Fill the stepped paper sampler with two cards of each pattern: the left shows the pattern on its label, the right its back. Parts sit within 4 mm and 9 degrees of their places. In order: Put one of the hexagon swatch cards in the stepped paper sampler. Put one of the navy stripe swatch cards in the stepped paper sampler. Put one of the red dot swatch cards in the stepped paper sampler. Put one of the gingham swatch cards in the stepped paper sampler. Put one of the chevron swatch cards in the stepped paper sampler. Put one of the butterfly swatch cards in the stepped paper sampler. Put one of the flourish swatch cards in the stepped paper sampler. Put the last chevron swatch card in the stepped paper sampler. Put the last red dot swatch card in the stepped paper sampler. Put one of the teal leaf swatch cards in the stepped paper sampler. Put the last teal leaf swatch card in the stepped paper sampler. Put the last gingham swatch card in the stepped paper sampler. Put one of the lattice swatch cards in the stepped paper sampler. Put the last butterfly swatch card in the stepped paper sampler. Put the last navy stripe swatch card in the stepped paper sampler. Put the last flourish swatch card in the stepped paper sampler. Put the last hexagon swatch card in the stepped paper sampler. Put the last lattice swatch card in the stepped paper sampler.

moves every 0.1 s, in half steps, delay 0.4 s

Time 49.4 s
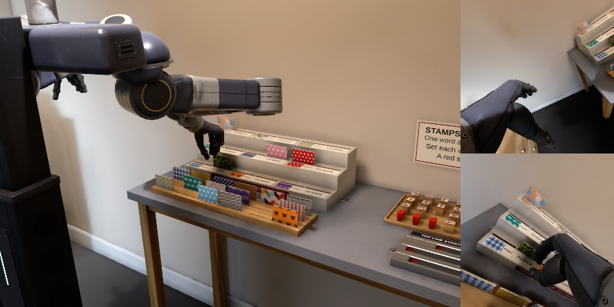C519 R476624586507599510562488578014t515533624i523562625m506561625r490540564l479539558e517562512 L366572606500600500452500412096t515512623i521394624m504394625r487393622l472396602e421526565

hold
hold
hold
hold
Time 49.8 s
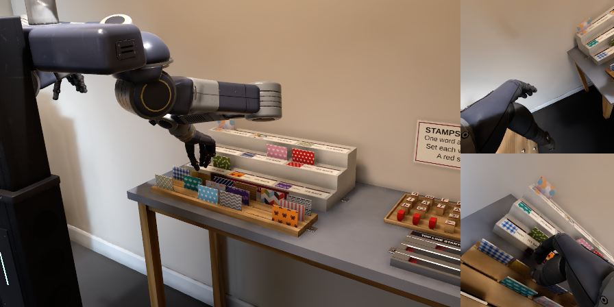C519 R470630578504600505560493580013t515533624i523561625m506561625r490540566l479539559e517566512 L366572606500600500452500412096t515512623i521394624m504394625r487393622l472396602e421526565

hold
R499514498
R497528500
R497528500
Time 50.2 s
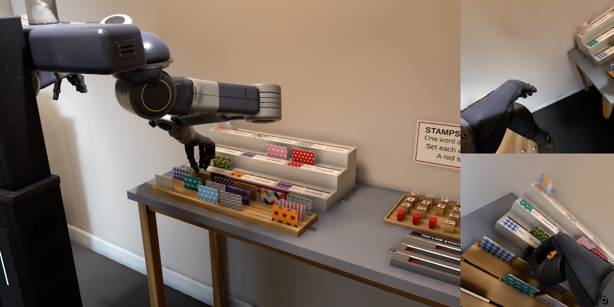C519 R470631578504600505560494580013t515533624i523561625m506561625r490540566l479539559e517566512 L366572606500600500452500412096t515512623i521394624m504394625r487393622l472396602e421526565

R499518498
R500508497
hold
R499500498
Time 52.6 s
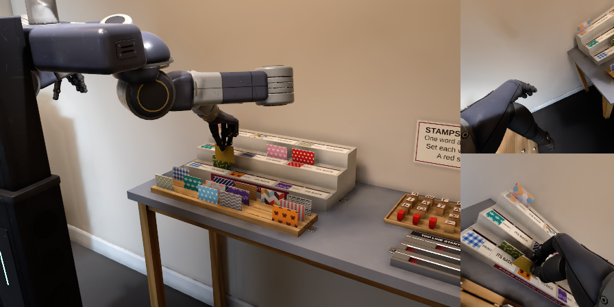C519 R492615585510599505560490580000t515538625i524552625m506552626r490541561l479540555e523553503 L366571606500600500452500412096t515512623i521394624m504394625r487393622l472396602e421525565

R586468526501500494500
R587472528501500492500e500488497
R586476526e498488507
R575484525501500494500
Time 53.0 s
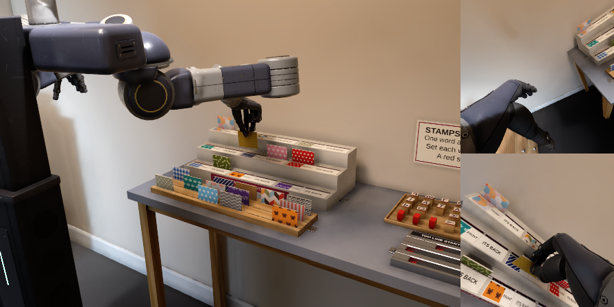C519 R511606592514599505560487579000t515538625i524552625m506552626r490541561l479540555e525547498 L366571606500600500452500412096t515512623i521394624m504394625r487393622l472396602e421525565

R563492521501500494500
R542504514501500494500
R525510507501500494500
R510508500
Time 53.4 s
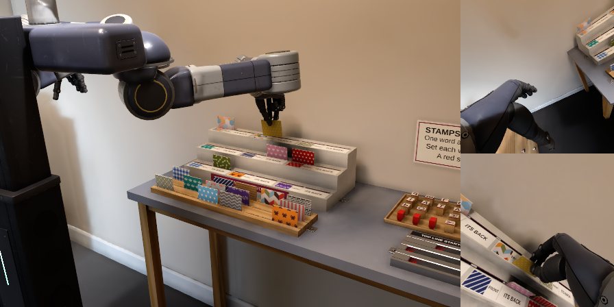C519 R531600598518598506559485579000t515538625i524552625m506552626r490541561l479540555e525545497 L366572606500600500452500412096t515512623i521394624m504394625r487393622l472396602e421525565

hold
hold
R497498500
hold
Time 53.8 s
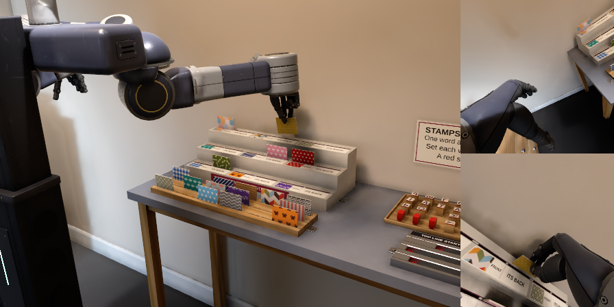C519 R542601602521598506558483579000t515538625i524552625m506552626r490541561l479540555e525546499 L366572606500600500452500412096t515512623i521394624m504394625r487393622l472396602e421526565

hold
hold
hold
hold
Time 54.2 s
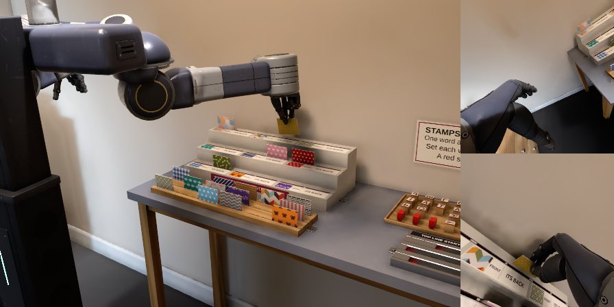C519 R542601602522597506558482579000t515538625i524552625m506552626r490541561l479540555e525547499 L366572606500600500452500412096t515512623i521394624m504394625r487393622l472396602e421525565

hold
R497508500498500497500
R496516498496500495500
R494516495
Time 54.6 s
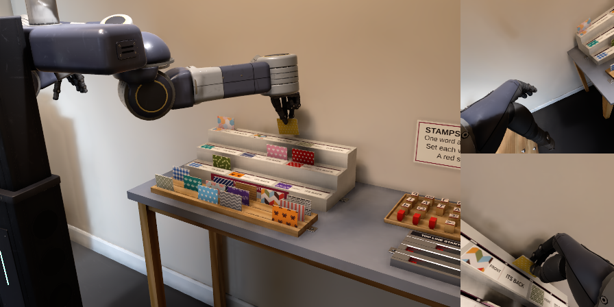C519 R542601602522597506558482579000t515538625i524552625m506552626r490541561l479540555e525547499 L366572606500600500452500412096t515512623i521394624m504394625r487393622l472396602e421525565

R491512491
R492508496501500502500
R494506502504500505500e499502506
R500506503506500508500
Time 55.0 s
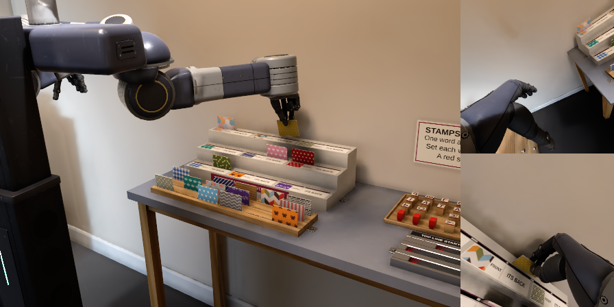C519 R542603602524597505558482579000t515538625i524552625m506552626r490541561l479540555e524548500 L366572606500600500452500412096t515512623i521394624m504394625r487393622l472396602e421526565

R506508498508500511500
R508510494509498513500
R507508492510498510500
R504504495
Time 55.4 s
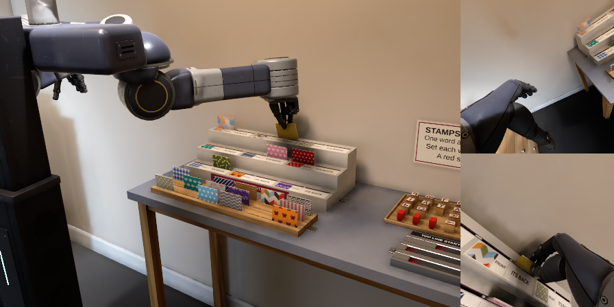C519 R541605602522597505558482579000t515538625i524552625m506552626r490541561l479540555e525549500 L366571606500600500452500412096t515512623i521394624m504394625r487393622l472396602e421525565

hold
R499500498500500500500
hold
hold
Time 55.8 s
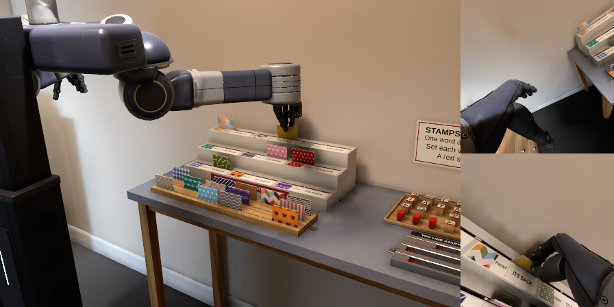C519 R542608601514598512559482579000t515538625i524552625m506552626r490541561l479540555e526552496 L366572606500600500452500412096t515512623i521394624m504394625r487393622l472396602e421525565

hold
Ri499498499r500500499
R496498498t500502499i500499500m500499499
R495496496t500499500i500501500m500501500r500500501
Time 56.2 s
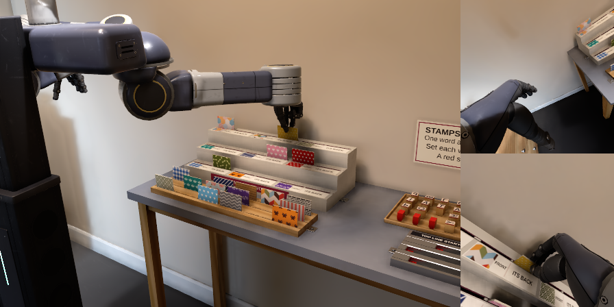C519 R543608601513598512559482579000t515538625i524552625m506552626r490541561l479540555e526552495 L366572606500600500452500412096t515512623i521394624m504394625r487393622l472396602e421525565

R496492495t500498500i500502500m500502500r500500501
R495476494t500497500i500503500m500502500
R489460488t500495500i500503500m500503500
R471468464500500503500t500495500i500506500m500507499r500500501l500500502e508478477
R454488440498500504500t500497500m500506499r500500502e510482456
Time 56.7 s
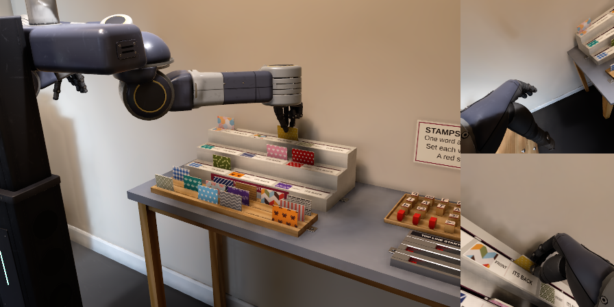C519 R542608601513598512559482579001t515538624i524554626m506554626r490541561l479540555e526552495 L366572606500600500452500412096t515512623i521394624m504394625r487393622l472396602e421525565

R446504426497500502500t500499500e510496446
R441514422495500504500m500501500r499500502l500500502e507502445
R439520420496500505500r499500502e506504446
R441520422i499500500e504504448
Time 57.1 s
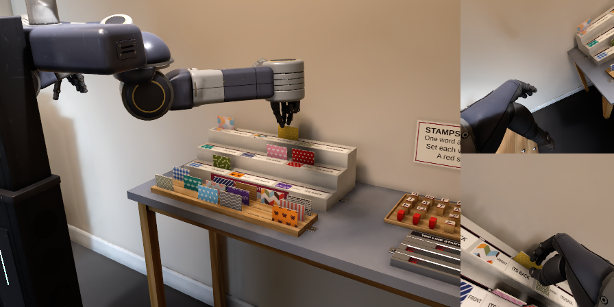C519 R538602596512599512559483579011t515533624i524559626m506559626r491541562l479540556e527549491 L366572606500600500452500412096t515512623i521394624m504394625r487393622l472396602e421525565

R439524423497500502500m500499500l500499501
R439526423495500504500r500499501
R440526425e497516452
R442530424498498504500e493516453
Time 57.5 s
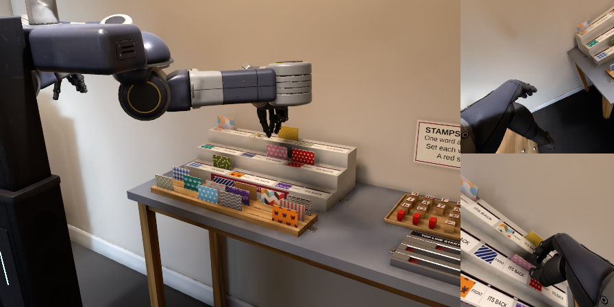C519 R526605579510599510560486579014t515532624i524561626m506562625r490541565l479540558e529548479 L366571606500600500452500412096t515512623i521394624m504394625r487393622l472396602e421525565

R443532425498498504500e491518454
R443536425495500504500e491526460
R445540428489500508500e492518471
R447544434485500513500e494512478
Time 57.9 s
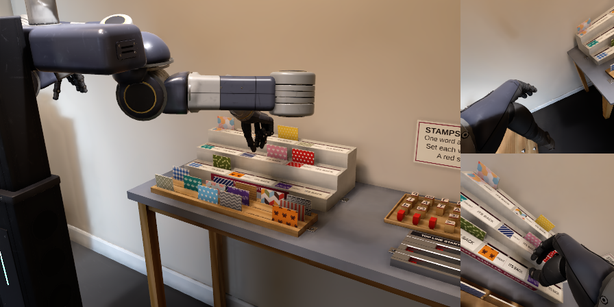C519 R513611562508599509560488579014t515532624i523561626m506561625r490540566l478539559e528551467 L366571606500600500452500412096t515512623i521394624m504394625r487393622l472396602e421525565

R455544441490500510500
R462544451497500502500
R474542464505500496500
R483534480508500494500
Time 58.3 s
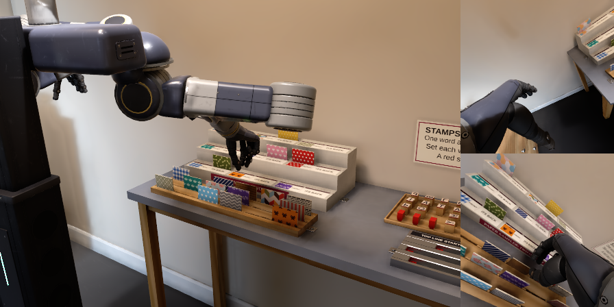C519 R503618547505600505560493580014t515532624i523561626m506561625r490540566l478539559e526556458 L366572606500600500452500412096t515512623i521394624m504394625r487393622l472396602e421526565

R491518491506500495500
R496506498
hold
hold
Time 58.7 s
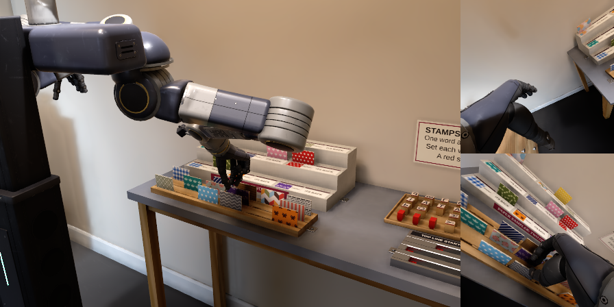C519 R494629536502600503560496580014t515532624i523561626m506561625r490540566l478539559e524563451 L366572606500600500452500412096t515512623i521394624m504394625r487393622l472396602e421526565

hold
hold
R499514498
R499528498e498512504
